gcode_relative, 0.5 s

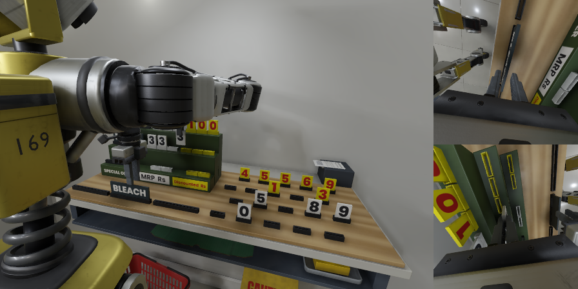R 477 -123 217, 3 -1 -100, -98 18 -3, 5. L 300 -10 93, 0 0 -100, 98 -18 0, 22. Base. Camera -298 -344 399, 96 10 -28, 11 -99 2

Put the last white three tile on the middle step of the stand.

T1 G91 G1 X19.5 Y35.4 Z-5.4 A-0.1 B-0.4 C-0.1 S0.0
